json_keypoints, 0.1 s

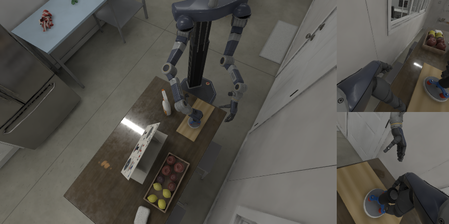R 639 -262 139, -1 1 -100, 39 92 1, 33, tips 16 13 124, 15 80 125, 7 44 74, -10 40 66, -21 39 60. L 665 -53 133, -6 -61 -79, -99 -8 14, 96, tips 15 12 123, 21 -106 124, 4 -106 125, -13 -107 122, -28 -104 102. Base. Camera 1100 -509 1425, -40 4 -92, 22 97 -6
{"right": {"points": [639.6, -263.4, 259.0, 628.0, -286.4, 138.8, 649.0, -237.3, 139.3], "thumb": [15.6, 13.5, 124.1], "index": [14.9, 80.0, 125.0], "middle": [6.6, 43.8, 73.7], "ring": [-9.8, 40.5, 65.5], "little": [-21.5, 38.8, 59.5]}, "left": {"points": [671.6, 20.3, 227.8, 607.3, -57.5, 140.7, 721.8, -47.9, 124.8], "thumb": [15.1, 12.0, 123.1], "index": [21.1, -105.7, 124.2], "middle": [4.0, -106.2, 125.3], "ring": [-12.5, -106.9, 121.5], "little": [-28.1, -104.4, 102.2]}, "base": [0.0, 0.0, 0.000]}

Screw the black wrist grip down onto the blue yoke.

{"right": {"points": [638.6, -264.0, 259.1, 626.9, -287.0, 139.0, 647.9, -238.4, 139.3], "thumb": [15.7, 13.5, 124.0], "index": [14.9, 79.8, 124.9], "middle": [6.6, 43.8, 73.8], "ring": [-9.8, 40.8, 65.4], "little": [-21.0, 39.2, 59.7]}, "left": {"points": [670.5, 19.6, 228.5, 606.1, -58.1, 141.4, 720.7, -48.6, 125.6], "thumb": [15.0, 12.0, 123.1], "index": [21.1, -105.6, 124.2]}, "base": [0.1, 0.0, 0.000]}
